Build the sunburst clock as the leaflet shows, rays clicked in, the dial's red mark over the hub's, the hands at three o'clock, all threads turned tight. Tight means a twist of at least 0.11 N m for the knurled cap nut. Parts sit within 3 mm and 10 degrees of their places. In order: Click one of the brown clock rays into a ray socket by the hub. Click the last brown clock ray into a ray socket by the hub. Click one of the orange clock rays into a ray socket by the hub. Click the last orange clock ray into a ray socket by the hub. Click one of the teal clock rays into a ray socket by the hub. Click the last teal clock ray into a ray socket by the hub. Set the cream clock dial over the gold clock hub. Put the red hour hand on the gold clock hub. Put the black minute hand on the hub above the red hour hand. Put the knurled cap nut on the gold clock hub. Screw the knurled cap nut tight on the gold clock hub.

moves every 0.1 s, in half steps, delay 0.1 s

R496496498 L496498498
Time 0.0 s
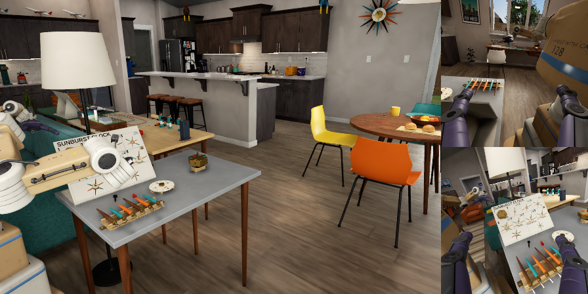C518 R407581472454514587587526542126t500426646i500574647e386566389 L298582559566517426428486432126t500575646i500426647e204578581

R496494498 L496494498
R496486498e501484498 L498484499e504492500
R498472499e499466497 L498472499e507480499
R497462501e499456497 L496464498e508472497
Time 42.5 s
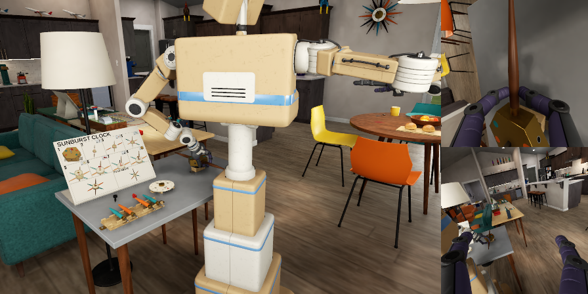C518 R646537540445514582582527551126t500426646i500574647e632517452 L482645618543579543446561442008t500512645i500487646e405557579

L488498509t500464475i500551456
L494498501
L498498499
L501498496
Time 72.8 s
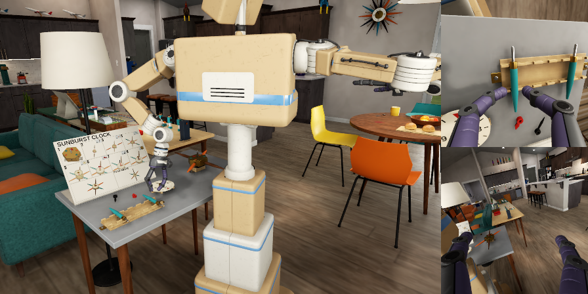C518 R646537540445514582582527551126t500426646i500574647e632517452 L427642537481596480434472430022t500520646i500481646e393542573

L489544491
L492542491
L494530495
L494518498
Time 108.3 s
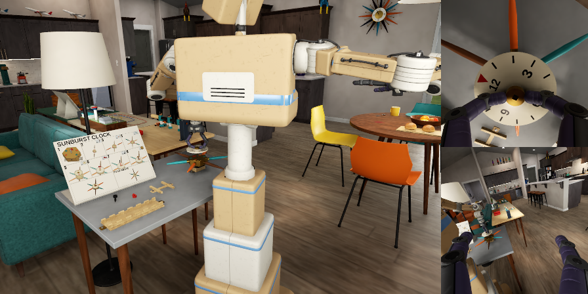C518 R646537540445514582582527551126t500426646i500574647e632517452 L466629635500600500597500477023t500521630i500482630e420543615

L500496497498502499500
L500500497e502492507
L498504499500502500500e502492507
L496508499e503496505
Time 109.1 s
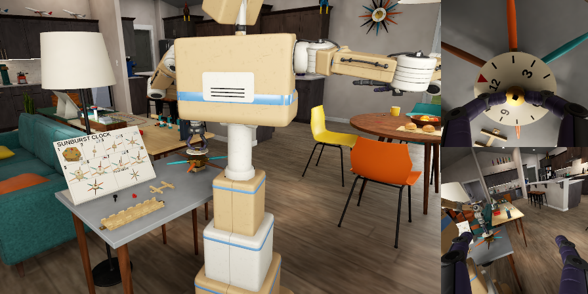C518 R646537540445514582582527551126t500426646i500574647e632517452 L466632634500600500597500475023t500521630i500482630e421541617

L497508500
L497508498
L498508499
L498508499
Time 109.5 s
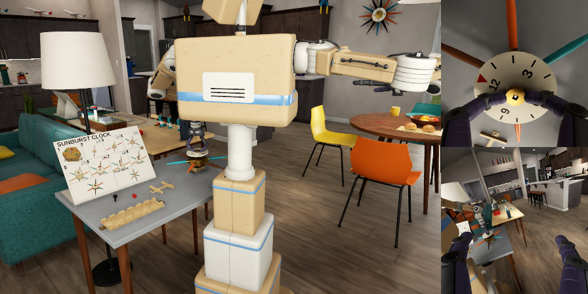C518 R646537540445514582582527551126t500426646i500574647e632517452 L466635634500600500597500475023t500521630i500482630e421542617

L498508499
L498508499
L498510499
L498510499
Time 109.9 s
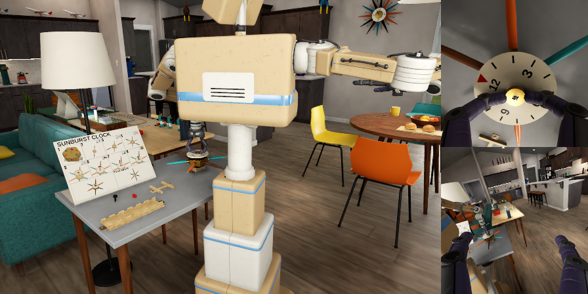C518 R646537540445514582582527551126t500426646i500574647e632517452 L466637634500600500597500475023t500521630i500482630e422543616

L497508498
L497508498
L498508499
L498508499
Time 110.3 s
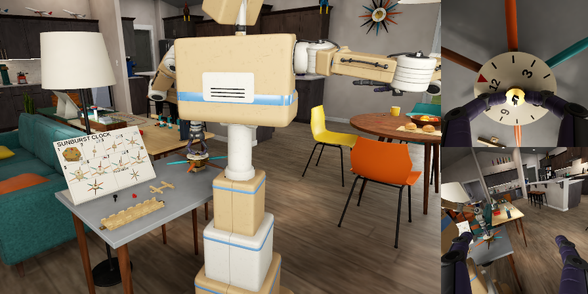C518 R646537540445514582582527551126t500426646i500574647e632517452 L466639634500600500597500475023t500521630i500482630e422544616

L498508499
L498506499
hold
hold
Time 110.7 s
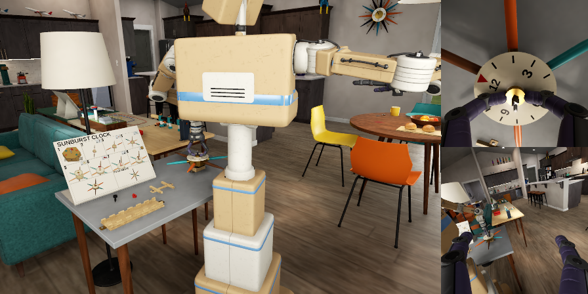C518 R646537540445514582582527551126t500426646i500574647e632517452 L466641634500600500597500475023t500521630i500482630e423545616

hold
Lt500497499i500505498
L498500499t500499500i500501500
Lt500502500i500498500
Lt500504500i500497500
Lt500503500
hold
Lt500501500i500498500
Lt500501500
hold
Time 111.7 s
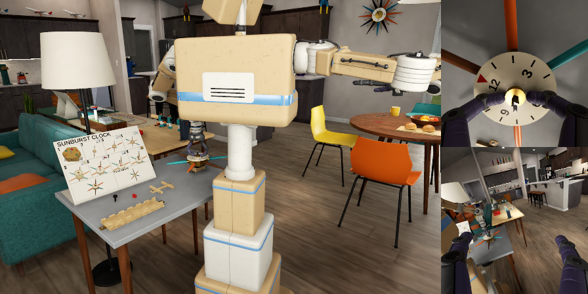C518 R646537540445514582582527551126t500426646i500574647e632517452 L466641634500600500597500475030t500525629i500478630e423545616

Li500499501
L497492498i500499501
L497480498t500501501
L485466490503496500500t500499500i500499500
L461458475506492502500
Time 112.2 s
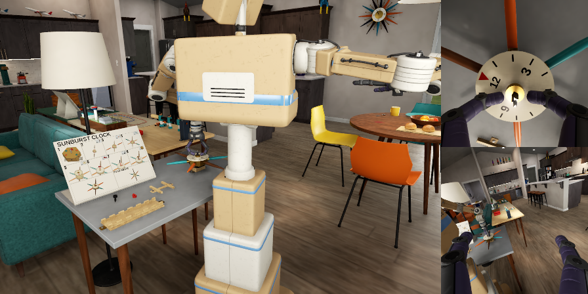C518 R646537541445514582582527551126t500426646i500574647e632517452 L465637634500600501597500476031t500525630i500478631e420543615

L438468456515484504500
L419484438523468506500t500499500
L409500431529456505500
L407510427532448505500
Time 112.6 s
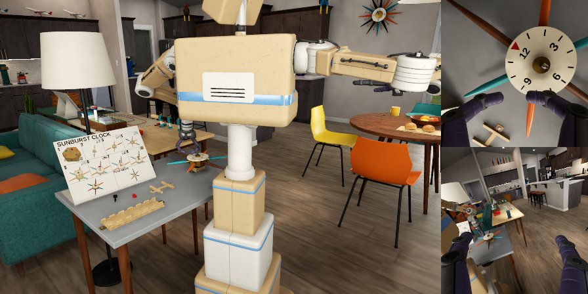C518 R646537540445514582582527551126t500426646i500574647e632517452 L447633620493598519600506504030t500524630i500477631e405536606

L412514428529446505500
L413516426522446505500
L414516422515442507500
L418516420509442507500
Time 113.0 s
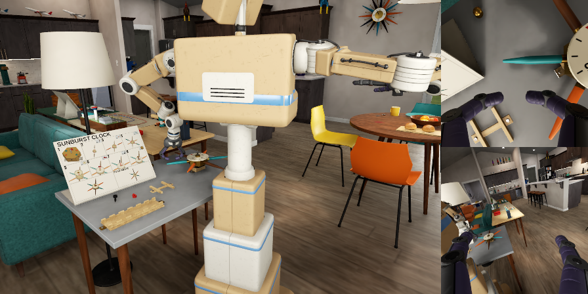C518 R646537540445514582582527551126t500426646i500574647e632517452 L430637606480594527591508541030t500524630i500477631e396532595

L423516416504442508500
L430518411499440507500
L438518408502440507500
L440518404507442508500
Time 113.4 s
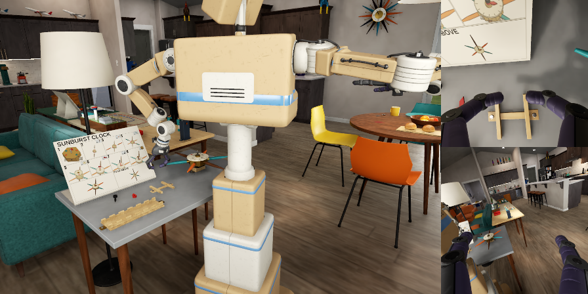C518 R646537540445514582582527551126t500426646i500574647e632517452 L414641587465592516564511576030t500524630i500477631e394534590

L446518404512450507500
L452518409517462508500e514540483
L454516416518472509500e522556479
L457516425515480507500
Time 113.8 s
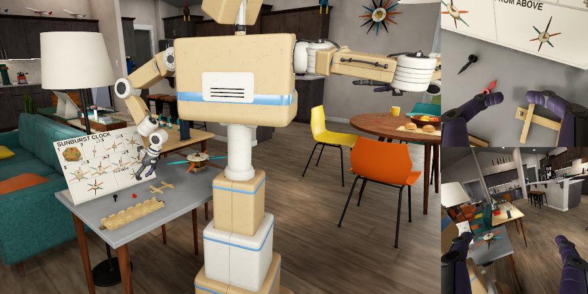C518 R646537540445514582582527551126t500426646i500574647e632517452 L402645564454588514535503594030t500524630i500477631e396542585

L460516428512490504500
L471516449
L484516472
L494510488
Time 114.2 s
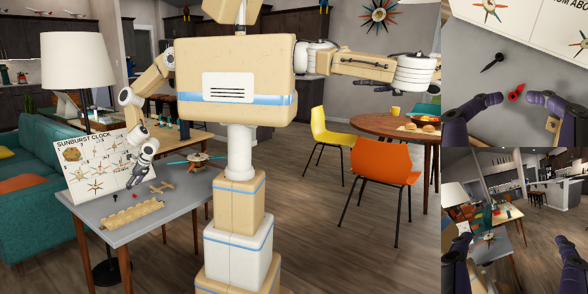C518 R646537540445514582582526551126t500426646i500574647e632517452 L396649554453587516533500595030t500524630i500477631e400550579

hold
hold
L499498502
hold
L499500502
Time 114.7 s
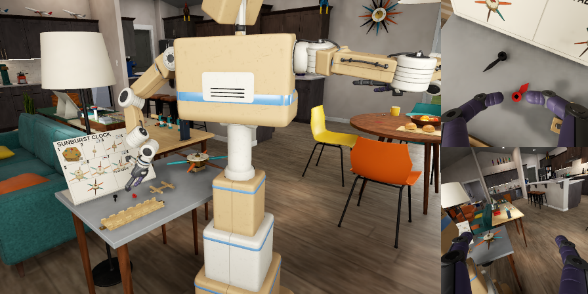C518 R646537540445514582582527551126t500426646i500574647e632517452 L396649554453587516533500595030t500524630i500477631e400550579

L499500504
hold
hold
hold
L500504500
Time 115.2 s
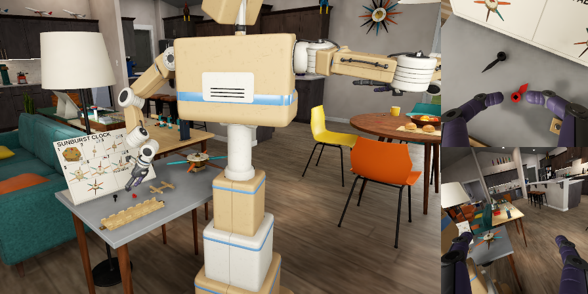C518 R646537540445514582582527551126t500426646i500574647e632517452 L396649555453587516532500595030t500524630i500477631e400550579

L500510500
L502522501
L503532500
L501534498500498500500
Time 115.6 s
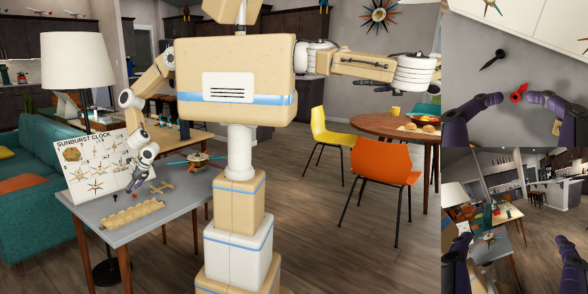C518 R646537540445514582582527551126t500426646i500574647e632517452 L397655554453587516532500595030t500524630i500477631e401552577

L500532500
L500524500
L499516502
hold
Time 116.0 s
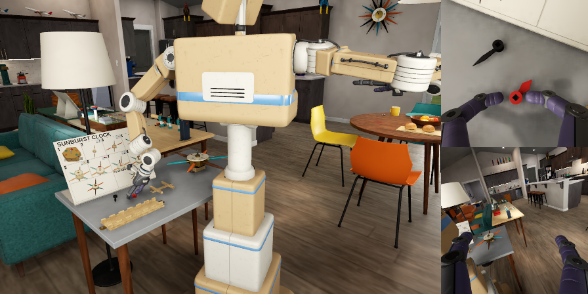C518 R646537540445514582582527551126t500426646i500574647e632517452 L397660555453587516532500595030t500524630i500477631e402554575

L500500500
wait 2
Lt500495500i500505500
hold
Li500505500
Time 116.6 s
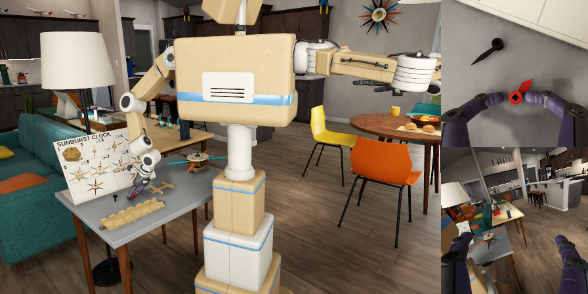C518 R646537540445514582582527551126t500426646i500574647e632517452 L397660554453587516532500595022t500519630i500481631e402555575

Lt500498500i500505500
Lt500498500i500505500
L502500501t500497500i500505500
Lt500497500i500505500
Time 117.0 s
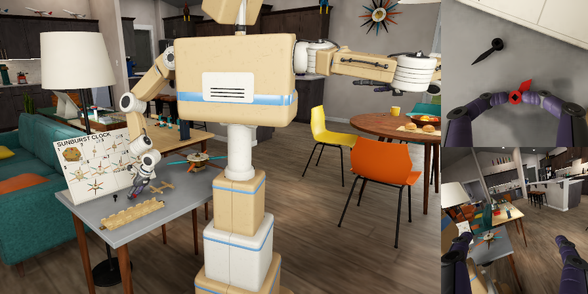C518 R646537540445514582582527551126t500426646i500574647e632517452 L397660554453587516532500595016t500517630i500485631e402555575

Lt500500499i500502498
Lt500498498i500506496
Lt500496497i500509495
L499492502i500508496
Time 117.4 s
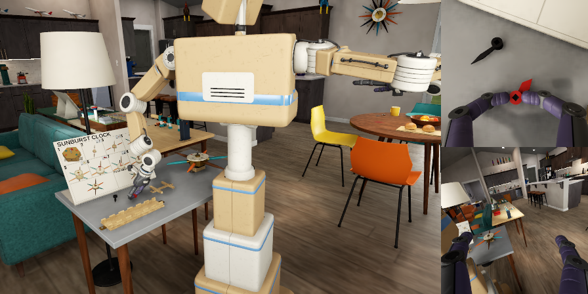C518 R646537540445514582582527551126t500426646i500574647e632517452 L397660554453587516532500595014t500517629i500487630e402555575

L499480502t500494498i500508497
L503464512498502499500t500495498i500507497
L514450531497504498500t500497499i500504499
L527444557492512497500
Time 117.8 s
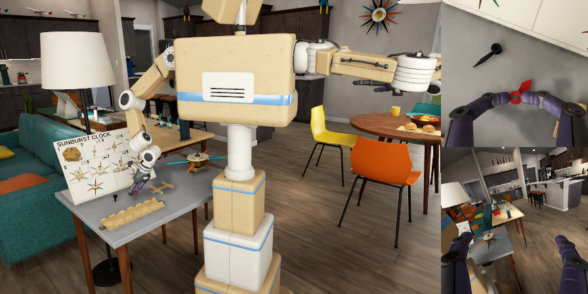C518 R646537540445514582582526551126t500426646i500574647e632517452 L399651559454588515534501594013t500517629i500487630e400550579

L540448582488524493500i500505498
L550456601486534492500t500496498i500505497
L553466608488542493500i500506497
L555470607492548494500i500507496
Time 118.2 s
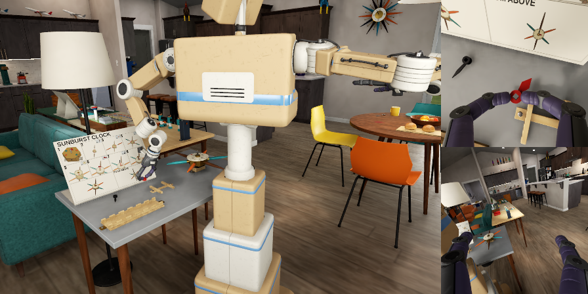C518 R646537540445514582582527551126t500426646i500574647e632517452 L409643578462591517555507583013t500517630i500487630e396538590

L559474600499548494500t500495498i500508496
L563474598505548494500t500495497
L567474593506548492500t500493497i500509496
L573474591506550492500
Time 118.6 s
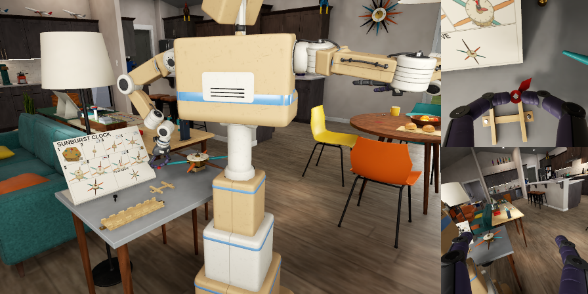C518 R646537540445514582582527551126t500426646i500574647e632517452 L423638599475592530581503558013t500517630i500487630e396533595

L577476586508550493500
L581476582508548496500
L588474579508548499500
L590476573510544500500
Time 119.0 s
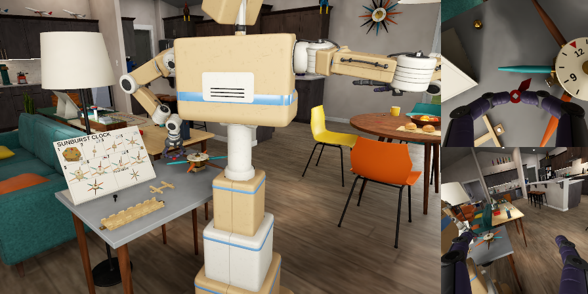C518 R646537540445514582582527551126t500426646i500574647e632517452 L444632620492590543598499521013t500516630i500487631e399533599

L592476570512538501500
L590480566510528503500
L581484559509514502500
L559492544506506499500
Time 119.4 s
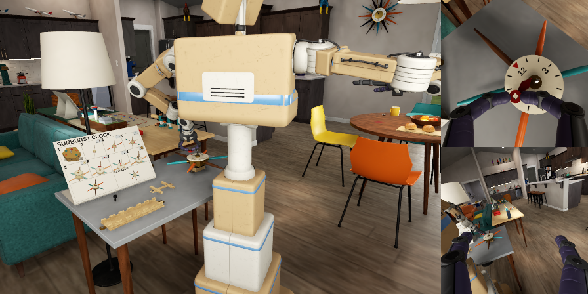C518 R646537540445514582582527551126t500426646i500574647e632517452 L461628632498587550600499504013t500516630i500487631e406539606

L531502525
L514504511500500500500
hold
L498500499
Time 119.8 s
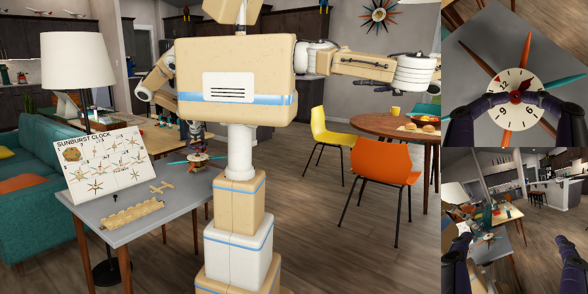C518 R646537540445514582582527551126t500426646i500574647e632517452 L466629636499586550600500503013t500516630i500487631e410542607

hold
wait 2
L497498498
L495498496
hold
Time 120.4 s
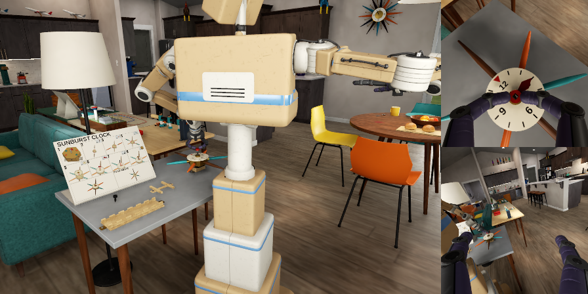C518 R646537540445514582582527551126t500426646i500574647e632517452 L466629636499586550600500503013t500516630i500487631e410542607

hold
hold
L500500497
L501500496502502497500
L501500496501504496500
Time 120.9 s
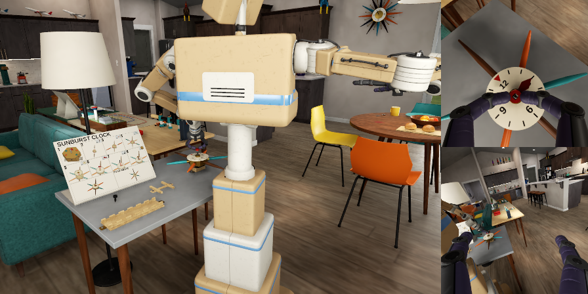C518 R646537540445514582582527551126t500426646i500574647e632517452 L466630635500586551600499503013t500516630i500487631e410542607

L498502499
L498508499
L498510499
L498508499
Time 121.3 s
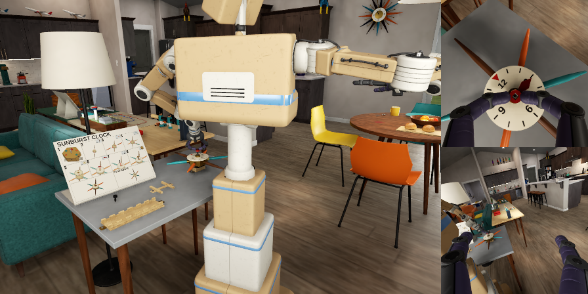C518 R646537540445514582582527551126t500426646i500574647e632517452 L466631635501586550600498501013t500516630i500487631e410542607

L498508499
L498510499
L498510499
L498510499
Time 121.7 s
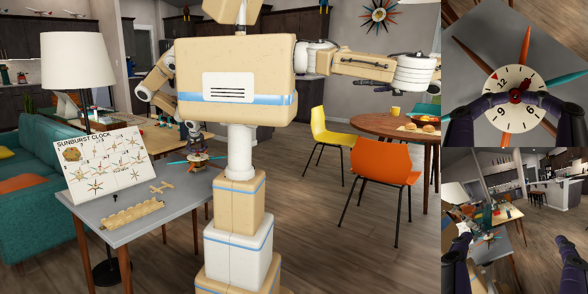C518 R646537540445514582582527551126t500426646i500574647e632517452 L466634635501586551600498502013t500516630i500487631e411543607

L498510499i500511494
L498508499
L500508497
L500510497
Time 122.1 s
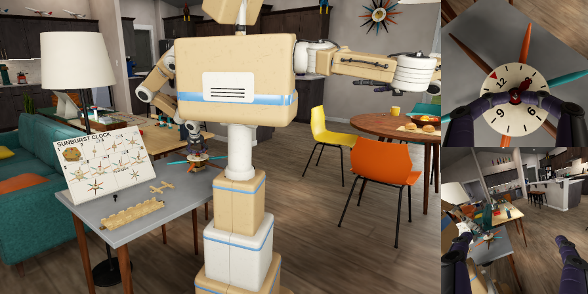C518 R646537540445514582582527551126t500426646i500574647e632517452 L466636635501586551600498502013t500516630i500487631e412544608

L500510497
L498498499
hold
hold
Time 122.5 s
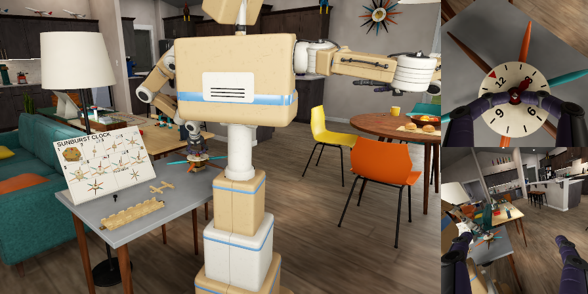C518 R646537540445514582582527551126t500426646i500574647e632517452 L466636635501586550600498501013t500516630i500486631e412544608

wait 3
L498496499
L498492499
hold
hold
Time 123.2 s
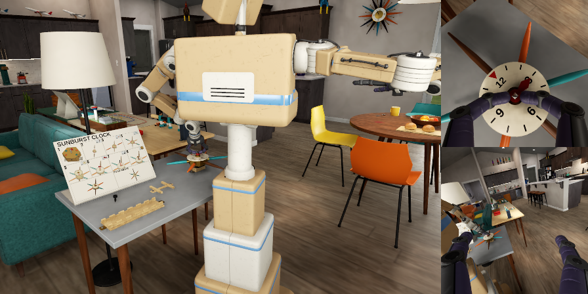C518 R646537540445514582582527551126t500426646i500574647e632517452 L466636635501586550600498501013t500516630i500487631e412544608

hold
L500498500503500500500
L500498500504502498500
L498500499505502497500
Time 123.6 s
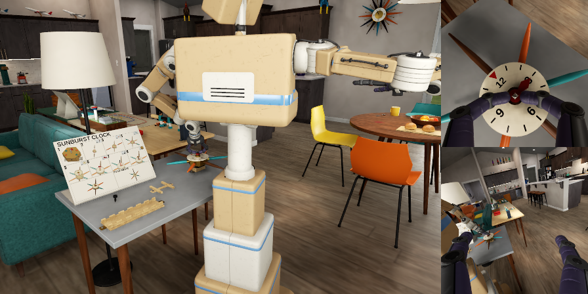C518 R646537540445514582582527551126t500426646i500574647e632517452 L466636635502586552600497501013t500516630i500486631e412544608

L498504499
L500506500e509502507
L500508500e511500511
L498498499e498500499
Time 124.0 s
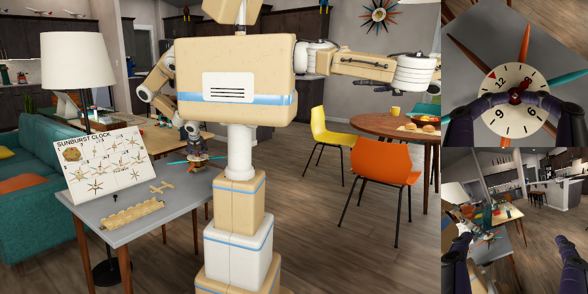C518 R646537540445514582582527551126t500426646i500574647e632517452 L466636635503585553600496500013t500516630i500486631e413544609

hold
hold
hold
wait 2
L500496500
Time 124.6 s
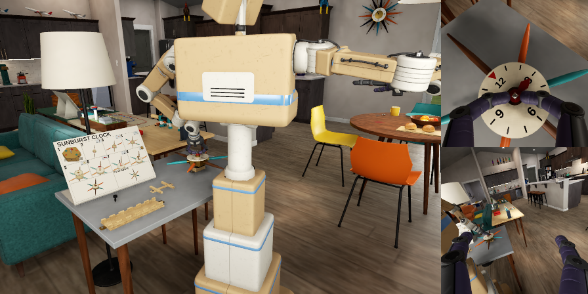C518 R646537540445514582582527551126t500426646i500574647e632517452 L466636635503585553600496500013t500516630i500486631e412544608

L500494500
hold
hold
hold
